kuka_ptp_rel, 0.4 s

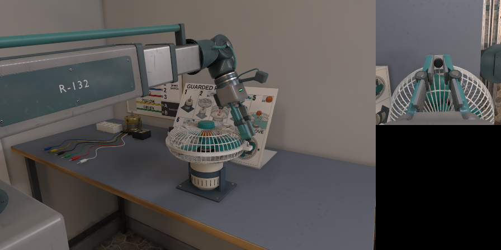R joints 7 95 69 69 -25 -92 82, 640 -165 198, 0 -42 -91, -100 0 0, 15. Torso joints 678. Base. Camera 0 -428 412, 79 56 -27, 57 -82 -2

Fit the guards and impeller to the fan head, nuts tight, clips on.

PTP_REL {A1 0.14, A2 -0.32, A3 -0.8, A4 -0.8, A5 0.39, A6 0.63, A7 0.17}
GRIP(0.0)
